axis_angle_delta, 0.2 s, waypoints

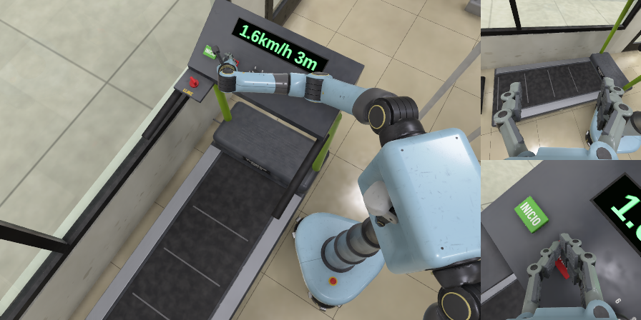R 398 -783 955, -11 -82 -56, -93 -11 34, 0. L 572 338 928, 36 -79 -50, -88 -46 10, 104. Camera 479 137 2213, -3 -36 -93, -98 21 -5

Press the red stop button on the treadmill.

right position: -0.1 0.0 -0.1; rotation: 0.81 0.35 -0.47 0.1
left position: 0.0 0.0 0.0
